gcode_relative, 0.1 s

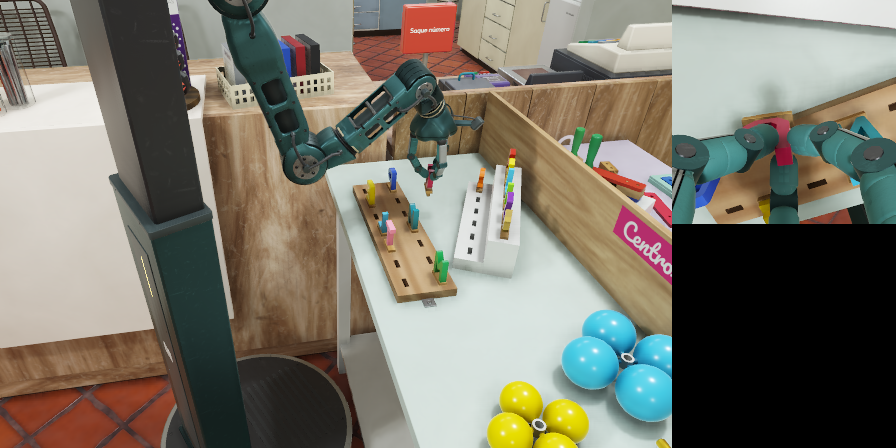R 450 -128 129, 6 -4 -100, -98 -22 -5, 8, tips 0 -13 152, 10 6 152, -11 6 152. Base. Camera -312 -825 677, 48 67 -56, 81 -58 -1

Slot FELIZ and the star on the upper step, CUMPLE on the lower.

G91 G1 X21.8 Y-8.2 Z-1.0 A0.1 B0.1 C-2.2 S0.0
